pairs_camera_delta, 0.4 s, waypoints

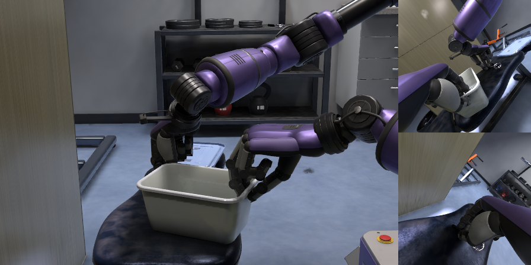R -96 147 1567, 2 96 28, -36 -26 90, 2, tips 26 66 217, 42 95 219, 11 95 219, -17 73 99, -38 73 90. L 123 140 1257, -37 83 42, 84 49 -24, 0, tips 26 -70 217, 41 -93 219, 10 -93 218, -17 -71 104, -37 -71 94. Camera 1031, -2 -96 -28

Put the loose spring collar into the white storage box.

R: position x=+1 y=-5 z=-1 rotation rx=-0.1 ry=+0.0 rz=-0.1 grip=-2 thumb thumb_x=+4 thumb_y=+35 thumb_z=-14 index index_x=-4 index_y=-16 index_z=-7 middle middle_x=-1 middle_y=-15 middle_z=-8 ring ring_x=-1 ring_y=+3 ring_z=-1 little little_x=+1 little_y=+0 little_z=+0 | L: position x=+0 y=-1 z=+0 rotation rx=+0.1 ry=-0.1 rz=+0.2 grip=+1 thumb thumb_x=+5 thumb_y=-32 thumb_z=-13 index index_x=-4 index_y=+17 index_z=-7 middle middle_x=-1 middle_y=+15 middle_z=-8 ring ring_x=+0 ring_y=-2 ring_z=-5 little little_x=-1 little_y=-2 little_z=-5
